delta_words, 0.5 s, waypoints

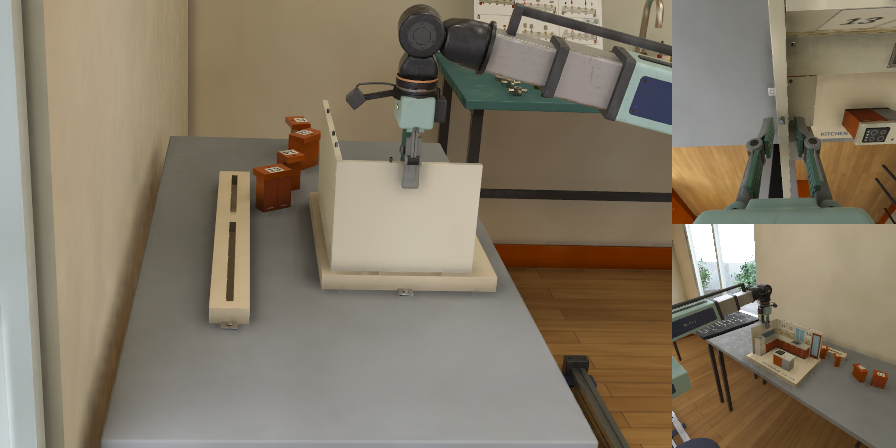R 142 553 1623, 0 100 1, -7 -1 100, 26. Camera 717, 2 37 93, 100 -5 0

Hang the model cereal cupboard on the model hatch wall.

R left 6 up 59 away 19
